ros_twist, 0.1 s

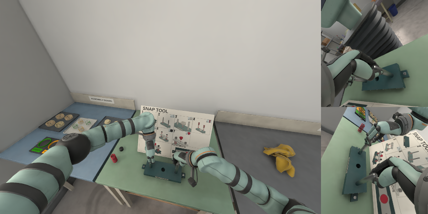R 350 -141 902, 1 1 -100, 82 58 1, 0, tips 3 37 101, 18 48 105, 3 45 104. L 397 -11 903, -2 -2 -100, 99 11 -2, 3, tips 19 -31 104, 16 -52 106, 4 -42 101. Base. Camera 116 -16 1455, 78 -12 -61, -15 -99 1

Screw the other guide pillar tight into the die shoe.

right_twist: {linear: {x: 0.000, y: 0.000, z: 0.000}, angular: {x: 0.00, y: 0.00, z: 0.00}}
right_gripper: {position: 0.000}
right_thumb: {thumb_x: -0.059, thumb_y: -0.106, thumb_z: 0.046}
right_index: {index_x: 0.007, index_y: 0.103, index_z: 0.051}
right_middle: {middle_x: 0.003, middle_y: 0.034, middle_z: 0.020}
left_twist: {linear: {x: 0.000, y: 0.000, z: 0.000}, angular: {x: 0.00, y: 0.00, z: 0.00}}
left_gripper: {position: 0.000}
left_thumb: {thumb_x: 0.040, thumb_y: 0.115, thumb_z: 0.050}
left_index: {index_x: -0.004, index_y: -0.118, index_z: 0.050}
left_middle: {middle_x: 0.000, middle_y: 0.031, middle_z: -0.016}
cmd_vel: {linear: {x: 0.000, y: 0.000}, angular: {z: 0.00}}
